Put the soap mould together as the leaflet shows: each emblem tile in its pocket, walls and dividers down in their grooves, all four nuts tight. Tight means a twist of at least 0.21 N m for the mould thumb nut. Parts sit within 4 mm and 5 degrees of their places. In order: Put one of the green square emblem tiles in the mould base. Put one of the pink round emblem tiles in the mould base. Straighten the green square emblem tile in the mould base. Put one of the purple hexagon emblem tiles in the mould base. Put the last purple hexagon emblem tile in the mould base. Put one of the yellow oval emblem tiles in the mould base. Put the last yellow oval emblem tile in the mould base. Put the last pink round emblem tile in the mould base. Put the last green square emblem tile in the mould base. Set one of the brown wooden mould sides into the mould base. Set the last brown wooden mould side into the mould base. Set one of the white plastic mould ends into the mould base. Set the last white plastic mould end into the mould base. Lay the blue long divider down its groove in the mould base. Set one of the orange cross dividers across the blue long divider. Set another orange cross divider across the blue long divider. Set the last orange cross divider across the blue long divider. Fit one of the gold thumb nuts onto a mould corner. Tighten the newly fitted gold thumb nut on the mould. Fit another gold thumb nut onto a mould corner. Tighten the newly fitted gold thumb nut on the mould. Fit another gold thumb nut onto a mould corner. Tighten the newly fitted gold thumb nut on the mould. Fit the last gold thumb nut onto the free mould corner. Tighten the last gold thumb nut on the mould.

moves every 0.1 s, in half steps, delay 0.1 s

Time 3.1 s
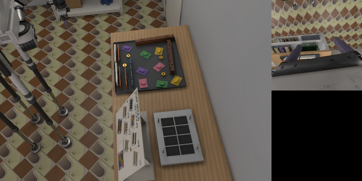C556 R365770578499600500478500598110e283740603

hold
R500494500
R500480500e500480500
R500464500e500464500
R500456500e500456500
R500460500e500460500
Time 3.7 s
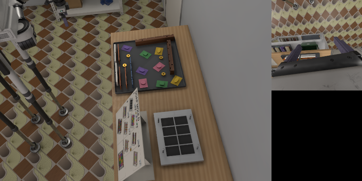C556 R365765578499600500478500598110e283735603

R500472500e498468500
R500488500
hold
hold
hold
